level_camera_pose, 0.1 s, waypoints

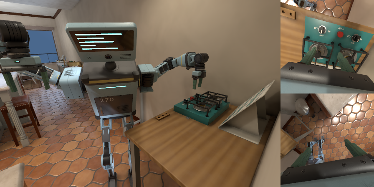R -455 147 490, 0 100 0, -98 0 -21, 110. L 424 295 906, -1 100 0, 77 1 64, 70. Base. Camera 1343, -1 35 94, 100 2 0
R386537373500600500402500479110 L606574476499600500577501564070 B500500500

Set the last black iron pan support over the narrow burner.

R387537372 L606574479500600500578500563070
